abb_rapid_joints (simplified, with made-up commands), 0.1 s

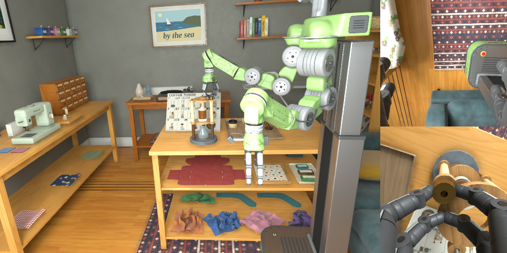R joints 21 18 77 23 105 164 60, 537 -388 311, 0 0 -100, 92 40 0, 20, tips 18 -17 147, 18 19 147, -18 5 142, -18 -5 142. L joints 48 -24 84 58 75 -164 117, 325 475 219, 1 0 -100, 0 -100 0, 126, tips 18 74 147, 18 -74 147, -18 -74 147, -18 74 147. Torso joints 751. Base. Camera 393 1386 685, 15 -94 -31, -99 -14 -5
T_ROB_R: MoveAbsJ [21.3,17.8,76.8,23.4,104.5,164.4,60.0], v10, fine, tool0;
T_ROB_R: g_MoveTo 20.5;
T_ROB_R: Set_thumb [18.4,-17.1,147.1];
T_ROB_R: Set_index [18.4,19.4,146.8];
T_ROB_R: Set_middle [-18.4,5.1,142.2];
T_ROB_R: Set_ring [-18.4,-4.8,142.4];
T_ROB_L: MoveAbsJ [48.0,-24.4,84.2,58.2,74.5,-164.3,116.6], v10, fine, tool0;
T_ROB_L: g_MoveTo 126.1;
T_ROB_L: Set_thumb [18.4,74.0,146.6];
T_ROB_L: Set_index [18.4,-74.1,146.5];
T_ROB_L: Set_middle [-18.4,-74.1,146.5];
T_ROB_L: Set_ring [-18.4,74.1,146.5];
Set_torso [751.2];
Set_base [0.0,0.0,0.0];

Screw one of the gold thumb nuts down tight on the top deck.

T_ROB_R: MoveAbsJ [21.7,15.1,80.0,23.0,103.3,165.8,88.8], v150, fine, tool0;
T_ROB_R: g_MoveTo 5.5;
T_ROB_R: Set_thumb [18.0,11.9,132.1];
T_ROB_R: Set_index [18.4,-19.8,124.8];
T_ROB_R: Set_middle [-18.4,-18.9,128.0];
T_ROB_R: Set_ring [-18.4,19.4,127.3];
T_ROB_L: MoveAbsJ [48.0,-24.3,84.1,58.2,74.5,-164.3,116.6], v10, fine, tool0;
Set_base [0.1,0.0,0.0];
